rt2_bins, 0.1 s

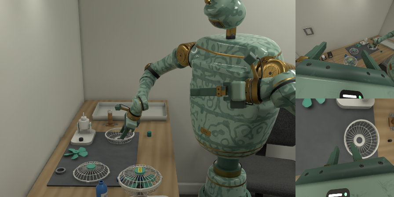R 309 -426 880, 23 -45 -86, -47 -83 31, 36. L 435 286 1307, 46 -87 -17, -88 -41 -24, 110. Camera 1042 944 1579, -51 -80 -31, -84 54 0

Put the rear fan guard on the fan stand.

0 128 128 128 128 128 128 171 128 128 128 128 128 128 0
